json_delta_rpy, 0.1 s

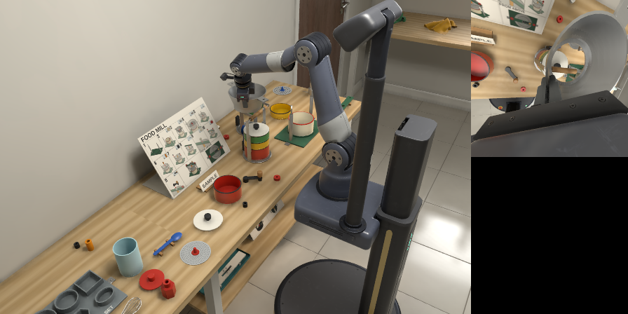R 549 -112 323, 16 -29 -94, 44 -84 33, 4. Base. Camera -359 1170 1182, 49 -64 -59, -82 -58 -5

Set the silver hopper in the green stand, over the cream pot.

{"arm": {"position": {"x": -4.0, "y": -28.1, "z": 0.1}, "rotation": {"roll": 0.3, "pitch": 0.1, "yaw": -5.4}, "grip": 0.00}}
